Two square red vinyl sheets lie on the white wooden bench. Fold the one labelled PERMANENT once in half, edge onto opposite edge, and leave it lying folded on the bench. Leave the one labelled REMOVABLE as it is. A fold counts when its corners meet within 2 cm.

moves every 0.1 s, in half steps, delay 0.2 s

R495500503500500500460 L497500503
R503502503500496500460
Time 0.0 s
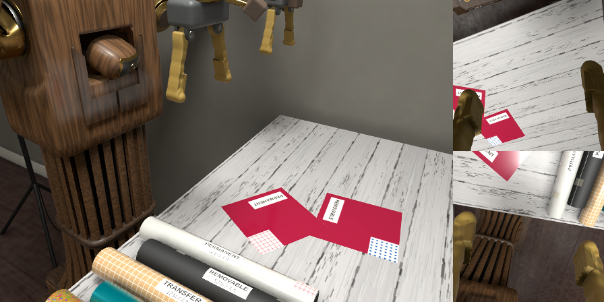C528 R494547383500600500442500419100e420467400 L535550467500600500558500581100e503476537

R515508505500490500460
R531524507500480500460
R546542507500472500463 L498498501
R556562508500462500500
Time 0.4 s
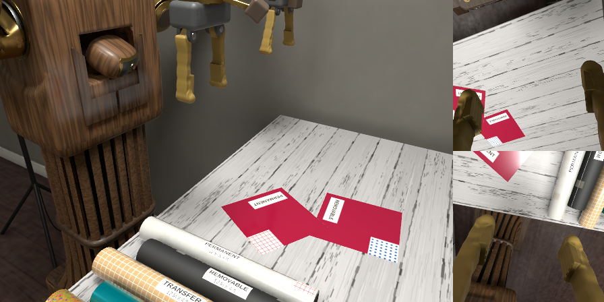C528 R497548383500600500445500416048e422469400 L535550467500600500558500581100e503476537

R558574509501456498500
R557584511501454498500
R555588510501452498500
R553590510501452498500
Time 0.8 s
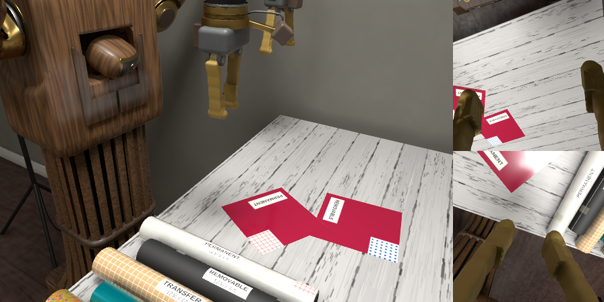C528 R506559384499600500465500406031e432477397 L535550467500600500558500581100e503476537

R552592509499452498500
R547592510499452498500
R543594509498452499500
R541594510500452500500
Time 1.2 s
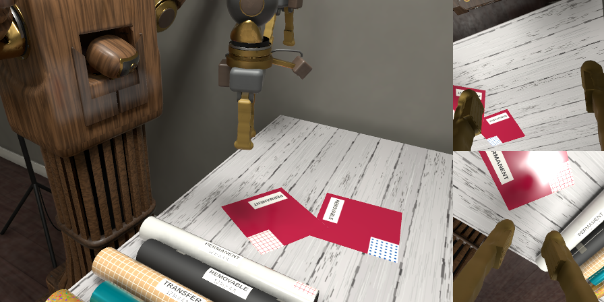C528 R514571385499600500487500401031e439486395 L535550467500600500558500581100e503476537

R539596509500452500500
R535598508501452498500
R531598507501452498500
R525598505499454498500
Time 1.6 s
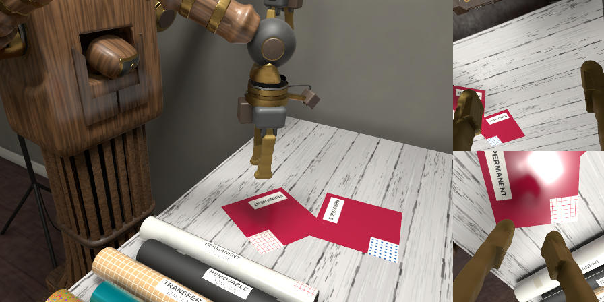C528 R522588386499600500516500401031e449503395 L535550467500600500558500581100e503476537

R519594506499456498500
R511580505499462498500
R503562505501470498500
R496540505
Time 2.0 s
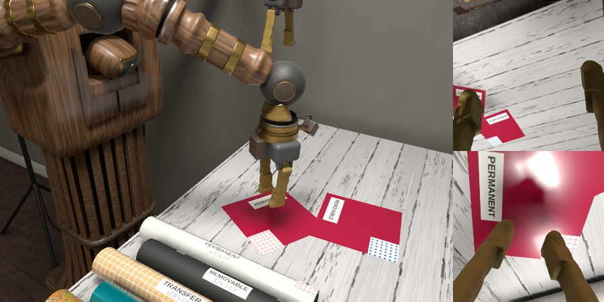C528 R527604386499600500540500408031e455518395 L535550467500600500558500581100e503476537

R493520504500490500500
hold
hold
hold
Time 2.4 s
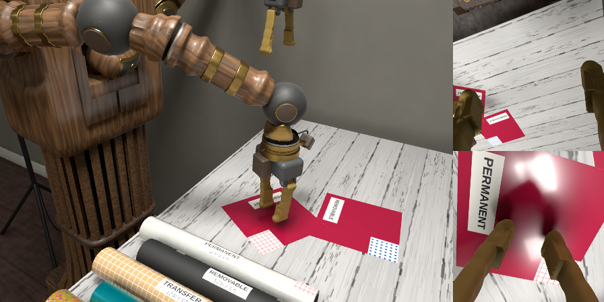C528 R528609386499600501547501412031e456523395 L535550467500600500558500581100e503476537

hold
hold
hold
R488496505
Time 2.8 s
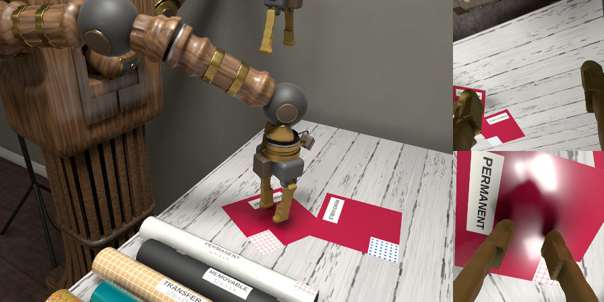C528 R528609386499600500547501412031e456523396 L535550467500600500558500581100e503476537

hold
hold
hold
R490502505499500498500
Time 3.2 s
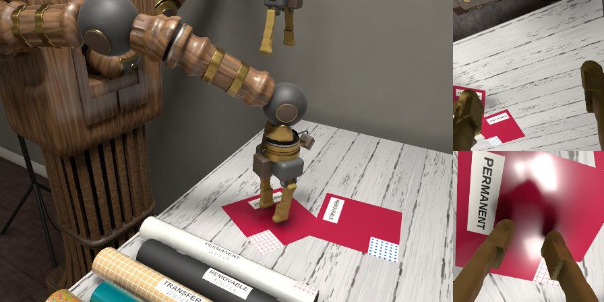C528 R528609386499600500547501412031e456523396 L535550467500600500558500581100e503476537

R491508508
R491514508
R489516507499500498500
R485512508
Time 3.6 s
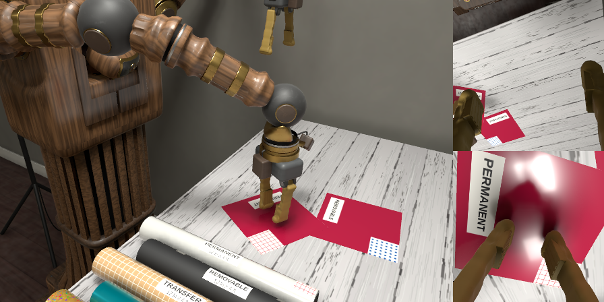C528 R528610387500600500547500412031e456523396 L535550467500600500558500581100e503476537

R478504510
R468502516
R461502518
R459502519
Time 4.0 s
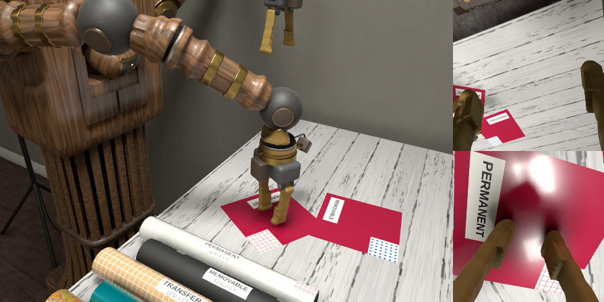C528 R527611388501600500547499412030e456523396 L535550467500600500558500581100e503476537

R461500518
R471492512
R481484509500500500540
R490482505500500500540
